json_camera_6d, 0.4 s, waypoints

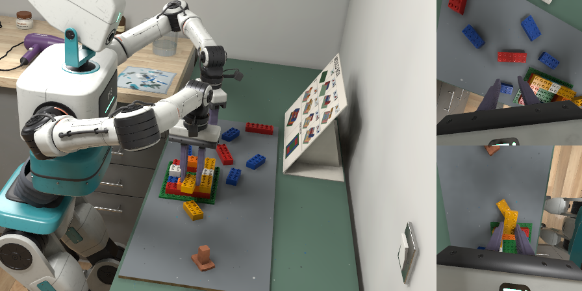R -75 91 1693, -9 87 49, -98 -18 13, 30. L -37 -35 1920, -9 87 49, 44 48 -76, 48. Base. Camera 1024, 9 -86 -50
{"right": {"position": [-0.075, 0.091, 1.693], "rotation": [-0.204, 0.469, -0.859, -0.975, -0.177, 0.134], "gripper": 0.030}, "left": {"position": [-0.037, -0.035, 1.920], "rotation": [0.894, -0.144, 0.423, 0.438, 0.477, -0.762], "gripper": 0.048}, "base": [0.000, 0.000, 0.000]}

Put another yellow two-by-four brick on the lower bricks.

{"right": {"position": [-0.121, 0.057, 1.754], "rotation": [-0.099, 0.490, -0.866, -0.991, -0.126, 0.042], "gripper": 0.021}, "left": {"position": [0.013, -0.068, 1.999], "rotation": [0.721, -0.291, 0.629, 0.687, 0.415, -0.596], "gripper": 0.048}, "base": [0.000, 0.000, 0.000]}
